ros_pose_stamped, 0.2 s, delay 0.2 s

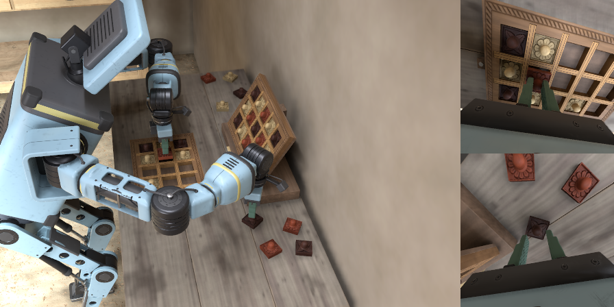R 600 -307 59, 0 0 -100, -39 -92 0, 36. L 370 21 66, 0 0 -100, 0 -100 0, 18. Base. Camera 259 -1352 1238, 18 73 -66, 98 -22 3
right_pose: {position: {x: 0.6005, y: -0.3074, z: 0.0592}, orientation: {x: 0.980, y: -0.198, z: 0.000, w: 0.000}}
right_gripper: {position: 0.0361}
left_pose: {position: {x: 0.3696, y: 0.0211, z: 0.0661}, orientation: {x: 1.000, y: 0.000, z: 0.000, w: 0.001}}
left_gripper: {position: 0.0175}
base: {forward: 0.0000, left: 0.0000, turn_left: 0.000}

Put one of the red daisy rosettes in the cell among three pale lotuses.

right_pose: {position: {x: 0.6003, y: -0.3067, z: 0.0497}, orientation: {x: 0.980, y: -0.198, z: 0.000, w: 0.000}}
left_pose: {position: {x: 0.3707, y: 0.0208, z: 0.0625}, orientation: {x: 1.000, y: -0.001, z: 0.000, w: 0.000}}
left_gripper: {position: 0.0002}
base: {forward: -0.0001, left: -0.0001, turn_left: 0.000}
